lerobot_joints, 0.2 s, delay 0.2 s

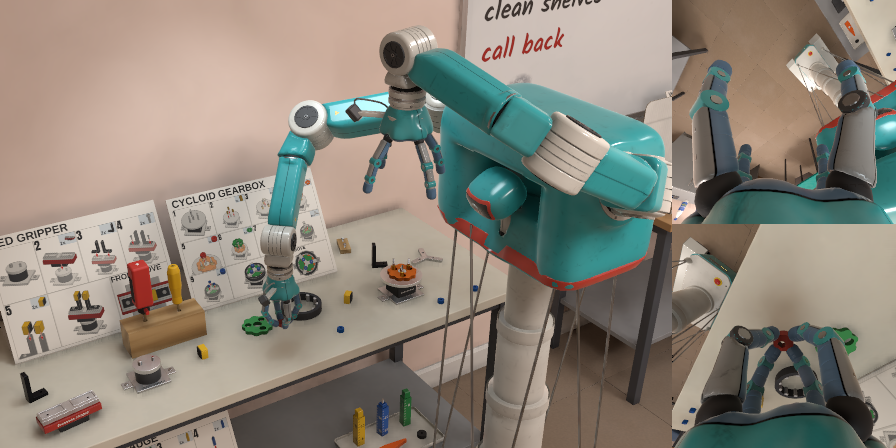R joints 65 56 -104 85 -96 46 -37, 438 -347 81, 0 0 -100, -12 -99 0, 16, tips 0 -16 123, 15 0 122, 0 13 122, -14 0 122. L joints 111 42 -63 85 -65 109 -16, 409 92 607, 0 0 -100, 0 -100 0, 126, tips 0 73 123, 73 0 123, 0 -73 123, -73 0 123. Torso joints 627. Base. Camera 1129 1103 1151, -45 -77 -45, -86 51 -1
{"right_j1.pos": 65.1, "right_j2.pos": 55.7, "right_j3.pos": -104.1, "right_j4.pos": 85.4, "right_j5.pos": -96.1, "right_j6.pos": 46.3, "right_j7.pos": -36.5, "right_grip.pos": 12, "right_thumb_x.pos": 0.0, "right_thumb_y.pos": -16.1, "right_thumb_z.pos": 122.8, "right_index_x.pos": 15.5, "right_index_y.pos": 0.0, "right_index_z.pos": 121.9, "right_middle_x.pos": 0.0, "right_middle_y.pos": 13.0, "right_middle_z.pos": 121.7, "right_ring_x.pos": -13.9, "right_ring_y.pos": 0.0, "right_ring_z.pos": 122.1, "left_j1.pos": 110.8, "left_j2.pos": 42.0, "left_j3.pos": -62.9, "left_j4.pos": 85.1, "left_j5.pos": -64.6, "left_j6.pos": 109.3, "left_j7.pos": -15.9, "left_grip.pos": 100, "left_thumb_x.pos": 0.0, "left_thumb_y.pos": 72.7, "left_thumb_z.pos": 123.1, "left_index_x.pos": 72.8, "left_index_y.pos": 0.0, "left_index_z.pos": 123.1, "left_middle_x.pos": 0.0, "left_middle_y.pos": -72.8, "left_middle_z.pos": 123.1, "left_ring_x.pos": -72.8, "left_ring_y.pos": 0.0, "left_ring_z.pos": 123.1, "t1.pos": 627.0, "forward.pos": 0.0, "left.pos": 0.0, "turn_left.pos": 0.0}

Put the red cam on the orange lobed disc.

{"right_j1.pos": 65.2, "right_j2.pos": 56.8, "right_j3.pos": -104.3, "right_j4.pos": 86.8, "right_j5.pos": -96.4, "right_j6.pos": 46.4, "right_j7.pos": -36.2, "right_grip.pos": 1, "right_thumb_x.pos": 0.0, "right_thumb_y.pos": -3.1, "right_thumb_z.pos": 115.8, "right_index_x.pos": -0.5, "right_index_y.pos": -1.0, "right_index_z.pos": 113.9, "right_middle_x.pos": 0.0, "right_middle_y.pos": -2.0, "right_middle_z.pos": 113.7, "right_ring_x.pos": 3.1, "right_ring_y.pos": -1.0, "right_ring_z.pos": 113.1, "left_j1.pos": 110.8, "left_j2.pos": 42.0, "left_j3.pos": -62.9, "left_j4.pos": 85.1, "left_j5.pos": -64.6, "left_j6.pos": 109.3, "left_j7.pos": -16.0, "left_grip.pos": 100, "left_thumb_x.pos": 0.0, "left_thumb_y.pos": 72.7, "left_thumb_z.pos": 123.1, "left_index_x.pos": 72.8, "left_index_y.pos": 0.0, "left_index_z.pos": 123.1, "left_middle_x.pos": 0.0, "left_middle_y.pos": -72.8, "left_middle_z.pos": 123.1, "left_ring_x.pos": -72.8, "left_ring_y.pos": 0.0, "left_ring_z.pos": 123.1, "t1.pos": 626.9, "forward.pos": 0.2, "left.pos": 0.0, "turn_left.pos": 0.0}
